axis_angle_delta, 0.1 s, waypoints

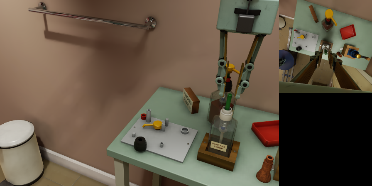R 819 656 237, 0 0 -100, 99 13 0, 27. Camera 872 -13 600, -37 77 -52, 90 43 0

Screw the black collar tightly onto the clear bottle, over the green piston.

position: -5.6 -1.9 1.0; rotation: 0.11 -0.11 -0.99 0.5; gripper: 5.8
